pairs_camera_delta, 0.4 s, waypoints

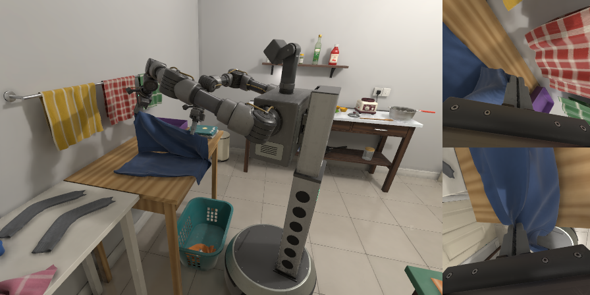R -160 -83 1195, -23 97 -1, 11 4 99, 3. L -470 -205 1188, -57 59 57, -30 -80 52, 2. Base. Camera 714, 2 -91 -42

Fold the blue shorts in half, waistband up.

R: position x=+10 y=-11 z=+22 rotation rx=-0.1 ry=+2.8 rz=+1.3 grip=+2 | L: position x=+12 y=-17 z=+37 rotation rx=+0.3 ry=+2.7 rz=+1.5 grip=-2 | base forward=+0 left=+0 turn_left=+2.0
